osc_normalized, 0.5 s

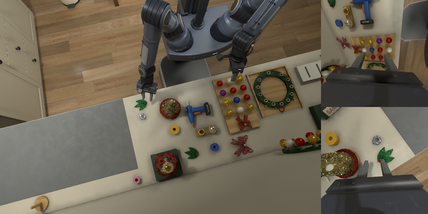R 361 -423 918, 41 -15 -90, -48 -87 -7, 35. L 393 32 1095, 28 3 -96, -94 21 -26, 58. Base. Camera 690 -419 2039, -22 5 -97, 24 97 0

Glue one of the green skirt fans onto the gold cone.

[-0.079, -0.013, 0.012, -0.069, 0.068, -0.229, 0.36, 0.295, -0.504, -0.448, 0.197, 0.141, 0.130, -0.05, 0.000, 0.000, 0.000]
